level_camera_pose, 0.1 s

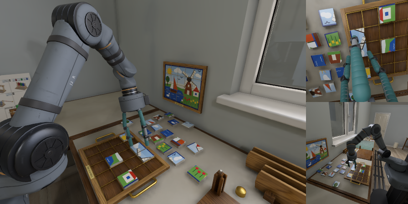R -54 374 505, 20 95 -23, -35 -15 -92, 70. Base. Camera 431, 0 37 93, 100 1 0
R487593376520595477465485408070 B500500500

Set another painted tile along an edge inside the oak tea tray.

R491591386527594478481482403070
